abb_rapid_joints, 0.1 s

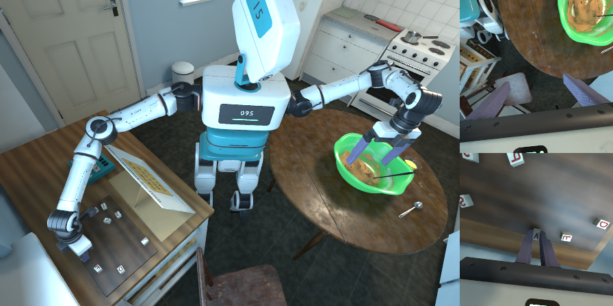R joints 79 61 -106 52 -82 60 -150, 510 -591 36, 10 -8 -99, 62 78 0, 16. L joints 4 120 18 101 125 -103 20, 337 424 429, 0 0 -100, 0 100 0, 128. Torso joints 382. Base. Camera 805 -179 1003, -64 14 -75, 7 99 12
T_ROB_R: MoveAbsJ [79.0,60.5,-106.1,52.0,-82.0,60.1,-149.9], vmax, fine, tool0;
T_ROB_R: g_MoveTo 15.7;
T_ROB_L: MoveAbsJ [3.8,120.4,18.2,101.5,125.2,-102.9,19.6], vmax, fine, tool0;
T_ROB_L: g_MoveTo 128.0;
Set_torso [382.0];
Set_base [0.0,0.0,0.0];

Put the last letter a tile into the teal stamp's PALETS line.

T_ROB_R: MoveAbsJ [82.8,63.7,-106.2,56.7,-84.4,63.1,-146.0], vmax, fine, tool0;
T_ROB_R: g_MoveTo 6.7;
Set_base [-0.1,-0.1,0.0];
